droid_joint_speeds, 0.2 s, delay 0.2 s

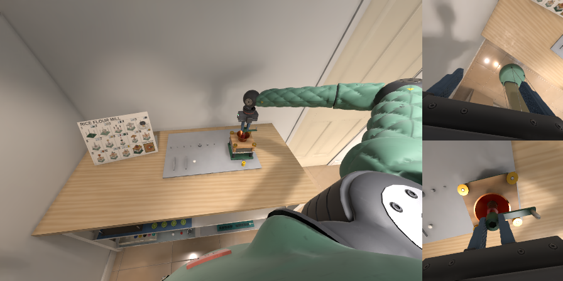R joints 93 77 -110 109 -96 73 -125, 655 -532 234, 0 0 -100, -37 -93 0, 22. L joints -2 113 14 112 115 -92 25, 589 555 633, 0 0 -100, 0 -100 0, 110. Torso joints 910. Base. Head -26 45. Camera 133 -36 812, 63 -31 -71, -44 -90 0

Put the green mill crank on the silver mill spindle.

[-0.01, -0.01, 0.00, 0.00, 0.00, -0.01, 0.00, 1.00, 0.00, 0.00, 0.00, 0.00, 0.00, 0.00, 0.00, 0.00, 0.000, 0.000, 0.000, 0.00, 0.00, 0.00]
